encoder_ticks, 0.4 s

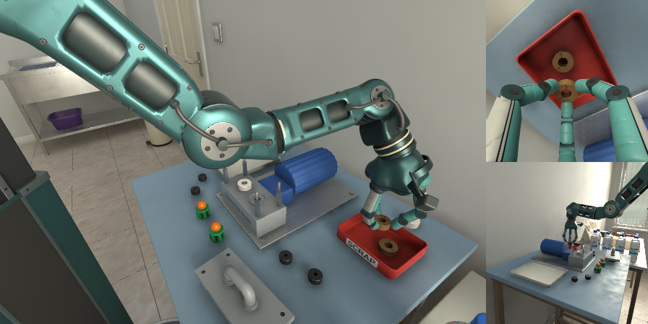R joints -28 32 63 -33 -72 -124, 565 194 56, 0 0 -100, -91 41 0, 29, tips 0 -23 152, 19 11 152, -20 12 152. Torso joints 781. Base. Camera 363 -206 435, -16 84 -52, 99 14 -6
1729,2416,2768,1676,1233,641,29,0,-23,152,19,11,152,-20,12,152,781,0,0,2048

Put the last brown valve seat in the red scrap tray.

1729,2416,2734,1669,1262,660,13,0,-15,149,8,6,148,-8,7,147,781,0,0,2048
